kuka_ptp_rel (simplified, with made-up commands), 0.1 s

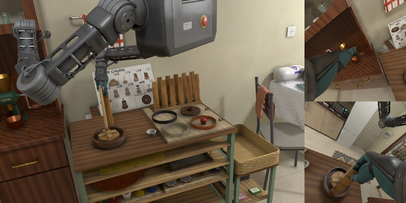R joints 46 4 -47 54 78 -94 -99, 491 15 253, -8 10 -99, -67 73 13, 3, tips 16 38 124, 24 57 125, 6 55 126, -10 42 56. L joints 22 52 -11 113 51 -80 16, 543 339 457, 0 -1 -100, -98 17 0, 28, tips 55 -104 74, 26 -143 97, 4 -150 106, -17 -142 101. Torso joints 637. Base. Camera -644 834 749, 64 -67 -38, -74 -66 -8

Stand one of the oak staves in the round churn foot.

R: PTP_REL {A1 0.19, A2 -0.36, A3 -0.19, A4 -0.63, A5 -0.03, A6 -0.11, A7 -0.58}
R: GRIP(0.0)
